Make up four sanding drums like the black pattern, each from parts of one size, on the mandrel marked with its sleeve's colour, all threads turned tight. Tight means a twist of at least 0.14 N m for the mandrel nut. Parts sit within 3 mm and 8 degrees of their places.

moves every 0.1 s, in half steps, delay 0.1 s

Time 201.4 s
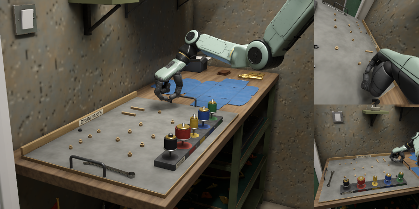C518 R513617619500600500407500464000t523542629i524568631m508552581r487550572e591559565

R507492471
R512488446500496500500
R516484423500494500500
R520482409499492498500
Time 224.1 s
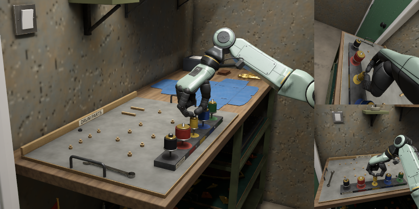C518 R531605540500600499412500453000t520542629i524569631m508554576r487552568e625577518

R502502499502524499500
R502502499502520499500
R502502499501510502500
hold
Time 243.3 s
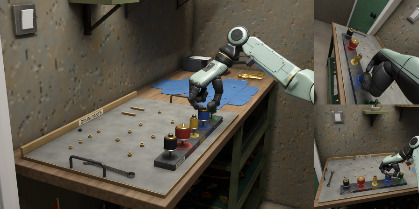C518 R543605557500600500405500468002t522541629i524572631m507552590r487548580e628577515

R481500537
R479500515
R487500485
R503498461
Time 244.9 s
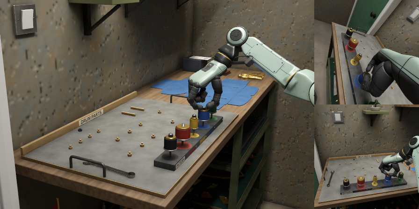C518 R542605558500600500405500468003t522540629i524572631m507552590r487548580e627577516

R499502511
R500498506
R498498501
hold
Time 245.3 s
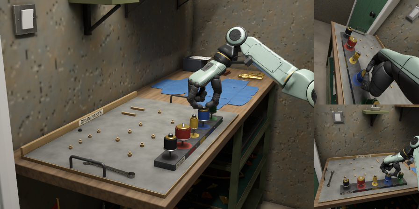C518 R542605560500600500405500468002t523541629i524572631m507552590r487548580e626577517

hold
hold
hold
R500500500500486500500
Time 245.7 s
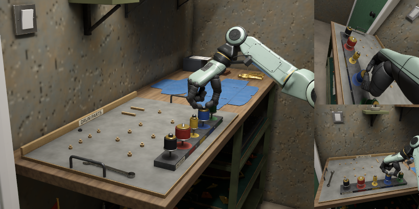C518 R542605560500600500405500468002t523541629i524572631m507552590r487548580e626577517

R498500501500472500500
R497500503500468500500
R498500501500466500500i500498500
R499500498500466500500t500504500i501495500
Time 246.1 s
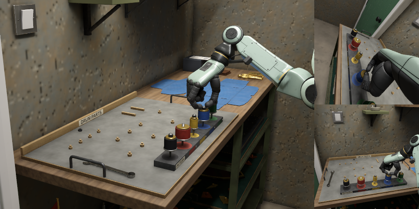C518 R542605560500600500412500453002t523541629i524572631m507552590r487548580e622577521

R499498498500468500500
R499498498499482498500t500504500i501495500
R500500500499494498500t500501498i500498498
Rt500503498i500497498m500500498r500500498
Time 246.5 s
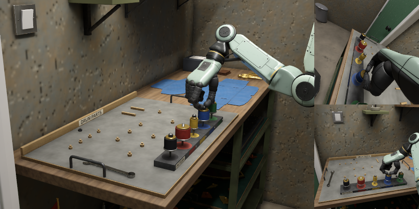C518 R541605560500600500424500435000t522543629i525569631m507552590r487548580e617576526

Rt500505497i500495497m501500496r500500497
Rr500500496
Rt501506498i501494498m500500496r500500497
Ri501493497m500500497r500501497
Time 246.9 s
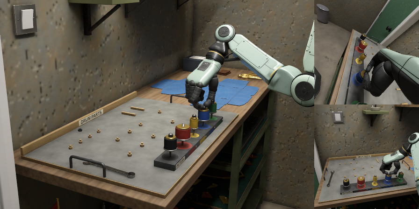C518 R541605560500600500424500434000t522543629i524569631m508552586r487548577e617576526

Rt501507497m500500497r500501497
hold
Rt501508496i502492496m500500497r500501498
R500502500500504500500
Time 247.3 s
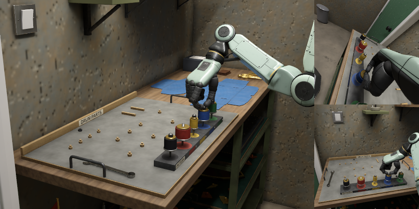C518 R541605560500600500424500435000t522543629i524569631m508553583r487549573e617576526

R500502500500508500500t501509495i502491495m500501497r500501498
R500502500500512500500t501510495i501490495m500501497r499501498
R501502502500514500500i501490494r499501498
R501502502500516500500t502511494i502489494r500500498
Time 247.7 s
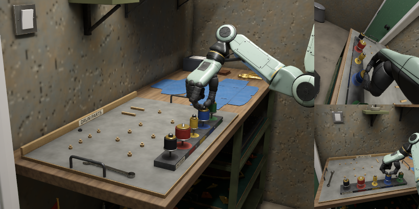C518 R541605560500600500421500439000t522543629i525569631m508553579r487551571e618576525

R501502502500518500500m500500499
R501502502500522500500t502512494i502488493m500500499r500500499
R501502502500524500500
R501502502500524500500
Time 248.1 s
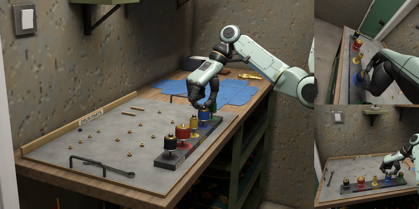C518 R541605560500600500413500451000t522543629i524569631m508554577r486551569e621577522

R501502502500526500500
R501502502500526500500m500501499r500501499
R501500502501526502500
R501500502501526502500
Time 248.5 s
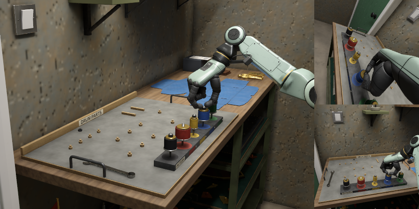C518 R542605560500600499405500468000t522543629i524569631m508554577r486551568e625577518

R501502502500526500500
R501502502500524500500
R501502502500520500500
R501502502500512500500
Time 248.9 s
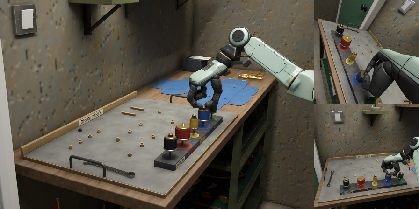C518 R542605561500600500401500487000t521543629i524569631m508555576r486552568e629577514

hold
R500502500
Rt504513493
Rt503510495i502491495
Rt501503499i501497499
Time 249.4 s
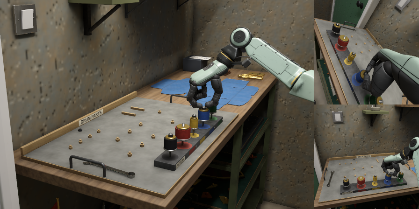C518 R542605561500600500400500492000t521542629i524569631m508555576r486552568e630577513

Rt500499500i500501500
hold
R500502500t500498500
Ri500502500
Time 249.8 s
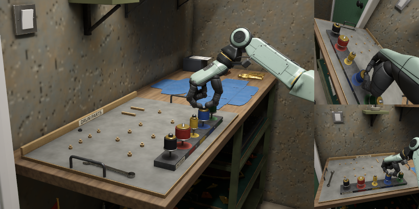C518 R542605561500600500400500492001t521542629i524570631m508555576r486552568e631577513

Rt500497500i499504500
hold
Rt501499500m500499505r500498505
Rm500500507r500499506
Rm500500507r500499506
